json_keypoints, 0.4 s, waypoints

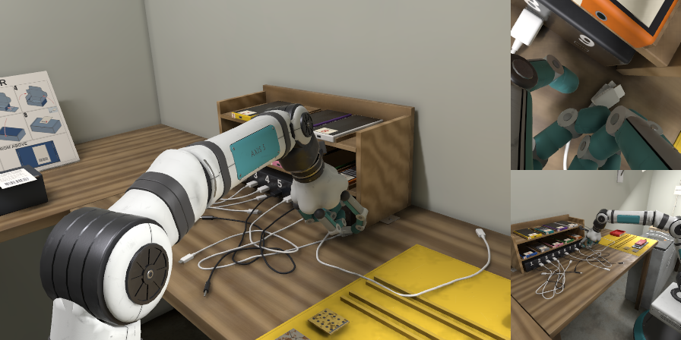R 640 300 22, 47 7 -88, -13 -98 -15, 41, tips 0 -37 140, -21 7 91, 20 27 145, 14 1 116, 11 -9 115. Base. Camera 103 -381 459, 45 83 -34, 86 -50 -7
{"arm": {"points": [584.0, 291.3, 127.3, 644.1, 329.9, 26.2, 636.1, 270.5, 17.0], "thumb": [0.0, -37.3, 139.7], "index": [-20.5, 7.0, 90.7], "middle": [19.8, 27.3, 144.6], "ring": [14.0, 1.2, 115.6], "little": [10.8, -9.5, 115.0]}, "base": [0.0, 0.0, 0.000]}

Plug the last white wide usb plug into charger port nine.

{"arm": {"points": [551.3, 285.0, 133.3, 618.1, 324.9, 36.1, 611.2, 260.2, 27.1], "thumb": [0.0, -39.0, 140.1], "index": [-20.2, 6.8, 93.7], "middle": [21.5, 29.5, 146.6], "ring": [11.4, -13.4, 99.4], "little": [16.8, 4.5, 99.1]}, "base": [0.0, 0.1, 0.000]}
